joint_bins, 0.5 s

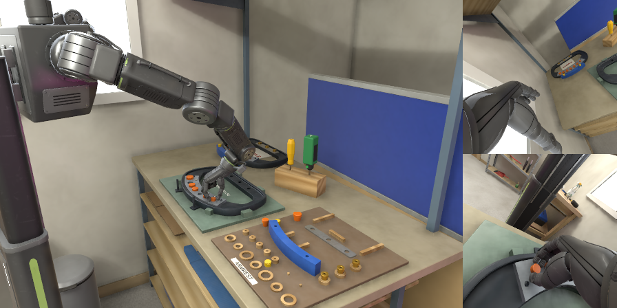R joints 65 24 -117 47 -45 73 44, 450 -197 52, -4 2 -100, -79 61 4, 17, tips 12 24 105, 20 53 105, 5 54 105, -8 36 47, -18 35 42. L joints -67 78 94 128 86 -81 27, 383 402 488, 0 0 -100, -100 0 0, 81, tips 13 10 103, 18 -89 104, 3 -90 105, -11 -90 102, -24 -88 86. Torso joints 890. Base. Camera -247 -1087 609, 62 71 -33, 74 -67 -2

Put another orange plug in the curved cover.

128 128 128 128 128 128 128 83 129 126 128 128 132 128 128 130 128 128 127 133 129 126 132 128 128 128 128 128 128 128 255 128 128 128 128 128 128 128 128 128 128 128 128 128 128 128 128 128 128 128
